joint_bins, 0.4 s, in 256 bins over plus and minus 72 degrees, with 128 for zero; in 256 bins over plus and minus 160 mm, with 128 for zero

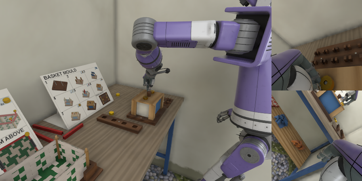R joints -54 19 -4 118 7 -1 -28, 97 -200 769, 31 -18 -93, 80 58 15, 96, tips 15 -12 123, 21 106 124, 4 106 125, -13 107 122. L joints 105 45 -123 106 42 -33 60, 485 129 935, 2 2 -100, -85 52 -1, 0, tips 15 -45 120, 21 -55 125, 8 -52 123, -10 -43 56. Torso joints 516. Base. Camera -193 822 1303, 71 -61 -36, -64 -77 4

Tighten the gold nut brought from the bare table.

128 128 128 128 128 128 128 255 128 128 128 128 128 128 128 128 128 128 128 128 128 128 128 128 128 128 128 21 126 157 138 131 110 133 129 108 135 128 129 133 128 128 128 128
